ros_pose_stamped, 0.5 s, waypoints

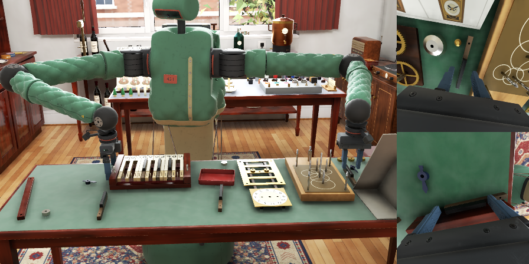R 643 -197 826, -4 0 -100, -99 -14 4, 110. L 597 697 853, 0 0 -100, 5 -100 0, 40. Base. Camera 2026 288 1490, -93 -10 -34, -10 99 -1
right_pose: {position: {x: 0.6432, y: -0.1970, z: 0.8260}, orientation: {x: 0.755, y: -0.655, z: -0.016, w: 0.016}}
right_gripper: {position: 0.1100}
left_pose: {position: {x: 0.5967, y: 0.6966, z: 0.8527}, orientation: {x: -1.000, y: -0.027, z: 0.000, w: 0.001}}
left_gripper: {position: 0.0399}
base: {forward: 0.0000, left: 0.0000, turn_left: 0.000}

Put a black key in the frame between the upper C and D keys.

right_pose: {position: {x: 0.6426, y: -0.1966, z: 0.8264}, orientation: {x: 0.755, y: -0.655, z: -0.013, w: 0.016}}
right_gripper: {position: 0.0873}
left_pose: {position: {x: 0.5967, y: 0.6967, z: 0.8527}, orientation: {x: -1.000, y: -0.028, z: 0.000, w: 0.001}}
